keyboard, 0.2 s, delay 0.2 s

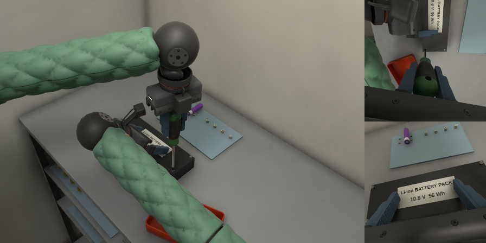R -64 642 635, 53 65 54, 72 0 -70, 100. L -2 505 541, 0 100 0, 85 0 52, 31. Base. Camera 698, 2 67 74, 100 -4 0

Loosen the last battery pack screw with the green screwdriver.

L> q1 x31
